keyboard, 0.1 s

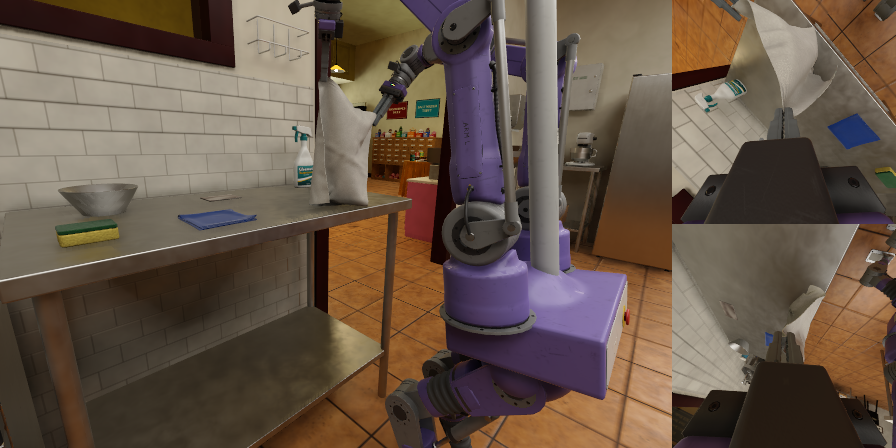R 122 -70 1096, -54 82 -19, 69 31 -65, 6. L -36 -176 943, -7 88 47, 3 47 -88, 2. Camera 1102, 0 25 97, 100 -2 0

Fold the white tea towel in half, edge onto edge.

R> r16 w4 i4 e2 l1 x1 L> a6 s2 i2 q5 l3 x2
